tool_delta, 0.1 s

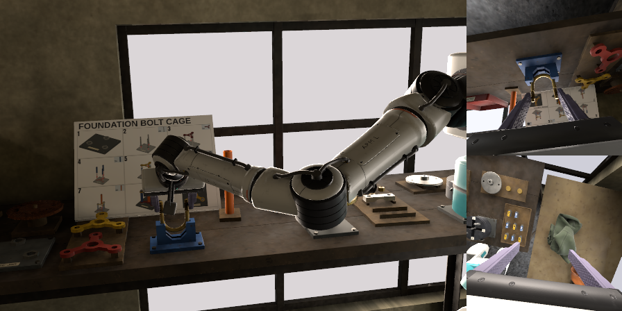R 997 148 1331, 0 100 0, 97 0 23, 128. L -154 363 1071, -12 64 76, -99 1 -16, 70. Base. Camera 471, -1 22 97, 100 3 0

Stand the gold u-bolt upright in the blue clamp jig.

R500500500 L503499502500500500490 B500500500
